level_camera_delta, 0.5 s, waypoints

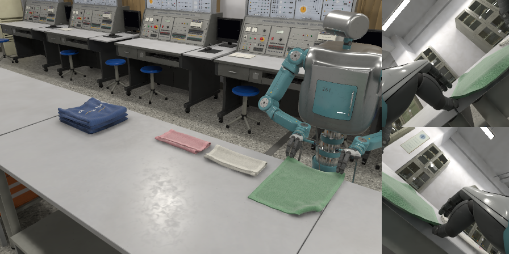R 460 762 1315, -45 62 -64, -35 -79 -51, 31, tips 15 9 124, 21 53 126, 4 58 125. L 636 763 1182, -50 61 -61, 39 79 47, 30, tips 15 -8 124, 21 -52 126, 4 -54 125. Base. Camera 1598, 0 42 91, 100 0 0

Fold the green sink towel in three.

R500500500500500500493t500501500i500494499m500491500 L500500500500500500480t500487500i500506498m500507500 B500500500
